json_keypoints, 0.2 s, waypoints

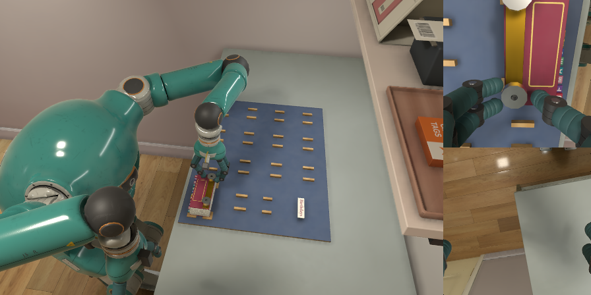R 371 -346 1072, 0 0 -100, 0 100 0, 126, tips 0 -75 146, 12 74 147, -12 74 147. L 376 104 890, 0 0 -100, -100 -10 0, 27, tips 0 22 146, 12 -21 146, -12 -22 147. Base. Camera 615 -611 1754, -19 68 -70, 96 27 0
{"right": {"points": [371.3, -345.7, 1191.7, 371.1, -418.7, 1071.6, 371.2, -272.6, 1071.7], "thumb": [0.0, -74.9, 145.6], "index": [11.5, 73.6, 146.7], "middle": [-11.5, 73.6, 146.7]}, "left": {"points": [375.9, 103.5, 1010.4, 352.7, 101.6, 890.4, 399.2, 106.1, 890.4], "thumb": [0.0, 22.2, 145.8], "index": [11.5, -21.5, 146.4], "middle": [-11.5, -21.6, 146.9]}, "base": [0.0, 0.0, 0.000]}

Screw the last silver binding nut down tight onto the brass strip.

{"right": {"points": [371.0, -345.6, 1192.6, 371.0, -418.6, 1072.6, 371.1, -272.5, 1072.6]}, "left": {"points": [376.3, 102.6, 1010.6, 357.4, 88.7, 890.6, 395.8, 116.0, 890.6], "middle": [-11.5, -22.1, 146.9]}, "base": [-0.1, 0.1, 0.000]}
